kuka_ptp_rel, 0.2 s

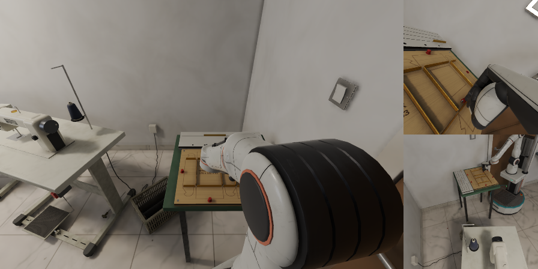R joints 13 -4 138 -80 66 103, 398 -256 849, -1 -19 -98, -5 -98 19, 0, tips 30 62 114, 25 66 176, 9 62 106, -14 57 94, -32 55 85. Torso joints 390. Base. Head -23 36. Camera 21 122 1473, 75 -32 -59, -39 -92 0

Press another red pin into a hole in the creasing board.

SET_index({index_x -0.2, index_y 1.9, index_z 0.4})
